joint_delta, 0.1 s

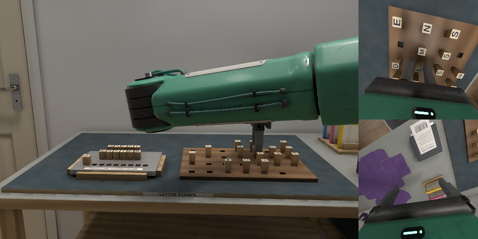R joints 106 8 -87 81 -75 97 -105, 574 64 246, 0 0 -100, 0 100 0, 110. L joints 47 75 -46 112 81 -95 137, 489 452 49, 1 -1 -100, -97 -24 0, 29. Torso joints 577. Base. Camera -357 418 320, 93 30 -22, 30 -95 -1

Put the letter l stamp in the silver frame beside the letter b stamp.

L498503501500502507498471 B500500500
